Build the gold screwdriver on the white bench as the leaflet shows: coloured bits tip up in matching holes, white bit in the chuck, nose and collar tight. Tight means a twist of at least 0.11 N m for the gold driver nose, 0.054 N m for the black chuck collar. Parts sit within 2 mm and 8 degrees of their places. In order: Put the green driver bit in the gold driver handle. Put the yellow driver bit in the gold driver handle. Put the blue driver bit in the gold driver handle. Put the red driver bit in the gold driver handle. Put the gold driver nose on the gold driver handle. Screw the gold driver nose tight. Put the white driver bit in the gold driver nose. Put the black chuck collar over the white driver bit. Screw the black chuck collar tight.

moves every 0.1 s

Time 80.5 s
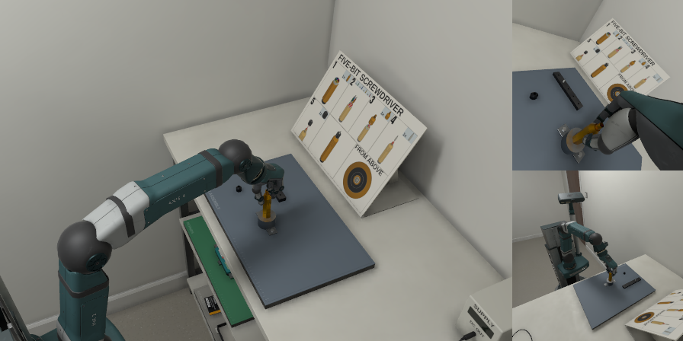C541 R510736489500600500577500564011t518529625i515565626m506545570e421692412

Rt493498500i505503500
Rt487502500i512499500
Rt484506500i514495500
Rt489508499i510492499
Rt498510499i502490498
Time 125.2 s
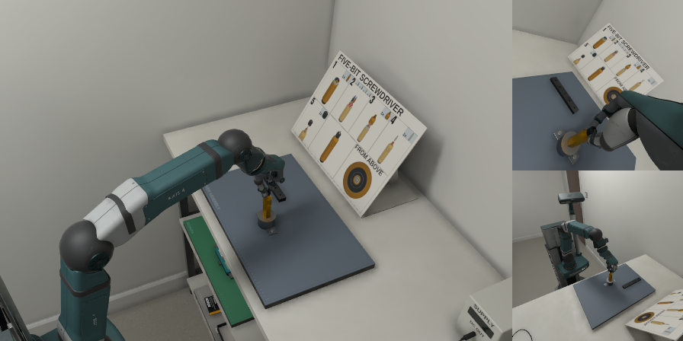C541 R510729489500600500577500563002t512535625i518559625m507545570e422692413

Rt509514495
hold
Rt502499499i499502500
Rt501496500i499505500
R500501500t499496500i499505500
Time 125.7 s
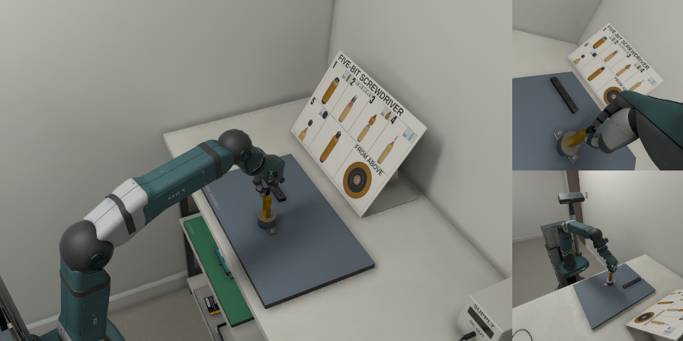C541 R510729489500600500577500563007t517532625i515562625m507545570e422692413

Rt495498500i503503500
Rt490501500i508500500
Rt488505500i512496500
Rt491506500i509494500
Rt498508499i503493499
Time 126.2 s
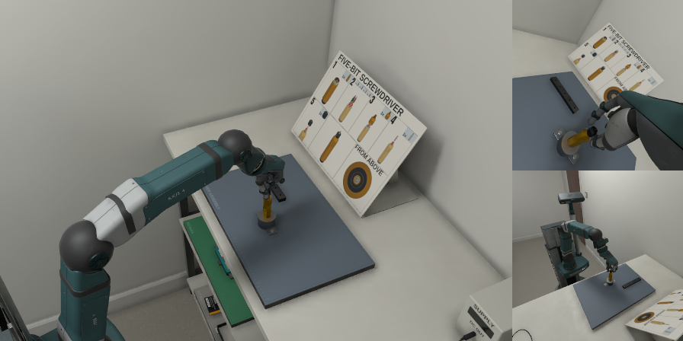C541 R510729489500600500577500563002t504535625i527560626m507545570e422692413

Rt505510499i497490498
Rt509512498i494488496
Rt510508499i495491497
Ri496492497
Rt510508498i497492497
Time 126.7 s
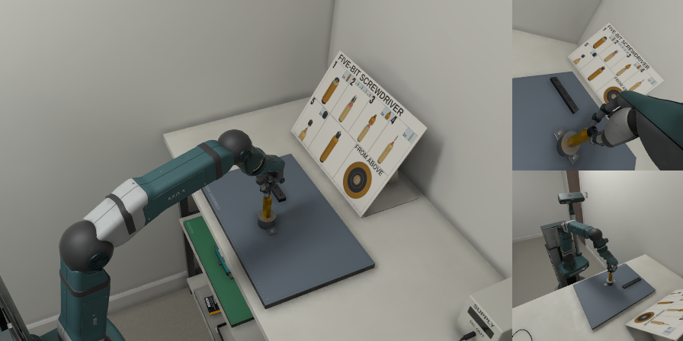C541 R510729489500600500577500563000t507538625i523557625m507545570e422692413

Rt510509497i497492497
Rt510510496i496491496
Rt510511496
Rt510512496i497490496
Rt509513496i498489496
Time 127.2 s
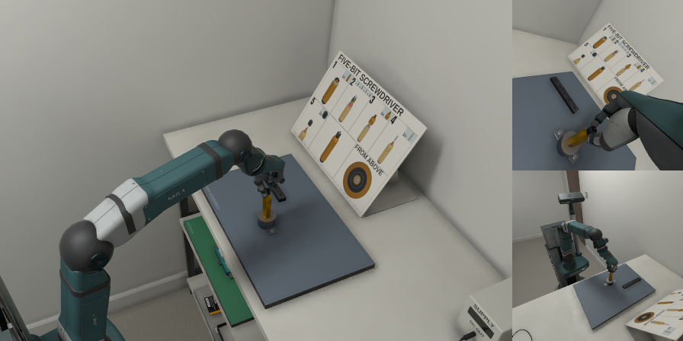C541 R510729489500600500577500563002t512535625i518559625m507545570e422692413

hold
Rt503500499i499501500
Rt502497499i499504500
Rt501496499i499505500
Rt498497500i501504500
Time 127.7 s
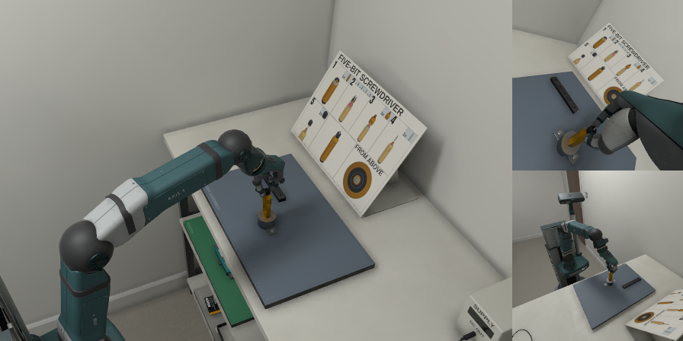C541 R510729489500600500577500563007t517532624i515563625m507545570e422692413

Rt493499500i507501500
Rt488503500i511497500
Rt489506500i511495500
Rt494507500i505494499
Rt502509499i499491498
